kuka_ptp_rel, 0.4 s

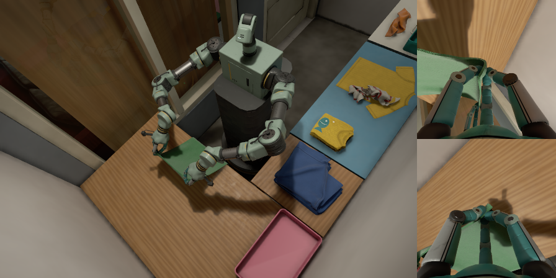R joints 77 26 -69 94 77 -109 -110, 674 -138 994, 63 -7 -77, -72 -43 -55, 2, tips 0 -9 147, -3 6 143, -10 1 149. L joints 109 30 -122 90 90 -40 -69, 678 117 995, 56 -31 -77, 75 58 32, 0, tips 0 4 148, 10 -7 148, -6 -3 147. Torso joints 357. Base. Camera 764 607 2204, -24 -41 -88, -67 73 -16

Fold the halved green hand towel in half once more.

R: PTP_REL {A1 0.84, A2 -3.80, A3 0.95, A4 -11.60, A5 -3.62, A6 6.97, A7 -9.31}
R: GRIP(38.5)
L: PTP_REL {A1 -3.21, A2 -3.80, A3 2.01, A4 -11.99, A5 10.23, A6 -0.05, A7 -13.05}
L: GRIP(43.0)
